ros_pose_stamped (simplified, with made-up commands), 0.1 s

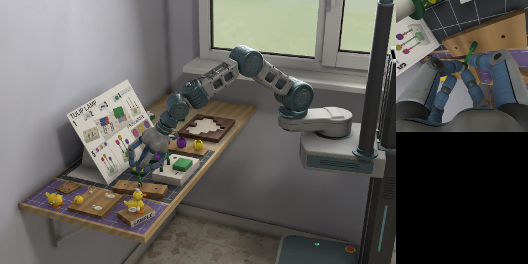R 706 412 109, 51 18 -84, -33 94 0, 3, tips 0 -12 159, 28 0 157, 0 10 159, -28 0 158. Base. Camera 56 1842 967, 26 -87 -42, -96 -28 -2
pose: {position: {x: 0.7063, y: 0.4117, z: 0.1094}, orientation: {x: -0.161, y: 0.946, z: 0.049, w: 0.278}}
gripper: {position: 0.0027}
thumb: {thumb_x: 0.0000, thumb_y: -0.0122, thumb_z: 0.1586}
index: {index_x: 0.0277, index_y: 0.0000, index_z: 0.1573}
middle: {middle_x: 0.0000, middle_y: 0.0095, middle_z: 0.1586}
ring: {ring_x: -0.0278, ring_y: 0.0000, ring_z: 0.1576}
base: {forward: 0.0000, left: 0.0000, turn_left: 0.000}

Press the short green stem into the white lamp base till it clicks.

pose: {position: {x: 0.7063, y: 0.4119, z: 0.1102}, orientation: {x: -0.161, y: 0.946, z: 0.049, w: 0.278}}
gripper: {position: 0.0000}
thumb: {thumb_x: 0.0000, thumb_y: -0.0024, thumb_z: 0.1531}
index: {index_x: 0.0276, index_y: 0.0000, index_z: 0.1574}
middle: {middle_x: 0.0000, middle_y: -0.0030, middle_z: 0.1511}
ring: {ring_x: -0.0283, ring_y: 0.0000, ring_z: 0.1576}
